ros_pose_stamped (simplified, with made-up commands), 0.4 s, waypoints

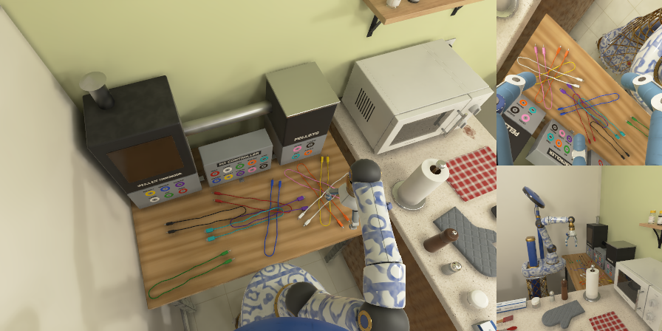R 265 -231 408, 2 -13 -99, -21 97 -13, 114, tips 0 -66 147, 56 32 147, -56 32 147. Base. Camera 9 180 1335, 47 -15 -87, -32 -95 -1
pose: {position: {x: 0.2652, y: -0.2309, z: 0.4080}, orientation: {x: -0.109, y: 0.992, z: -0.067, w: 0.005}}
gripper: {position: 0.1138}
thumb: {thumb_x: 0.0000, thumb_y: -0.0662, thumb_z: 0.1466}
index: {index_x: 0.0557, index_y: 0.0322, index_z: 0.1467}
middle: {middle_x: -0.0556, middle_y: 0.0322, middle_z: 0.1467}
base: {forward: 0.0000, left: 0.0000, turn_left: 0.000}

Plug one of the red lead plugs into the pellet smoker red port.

pose: {position: {x: 0.3013, y: -0.2208, z: 0.3782}, orientation: {x: -0.234, y: 0.961, z: -0.144, w: 0.036}}
gripper: {position: 0.0835}
thumb: {thumb_x: 0.0000, thumb_y: -0.0548, thumb_z: 0.1467}
index: {index_x: 0.0395, index_y: 0.0228, index_z: 0.1469}
middle: {middle_x: -0.0395, middle_y: 0.0229, middle_z: 0.1469}
base: {forward: -0.0001, left: -0.0003, turn_left: 0.000}
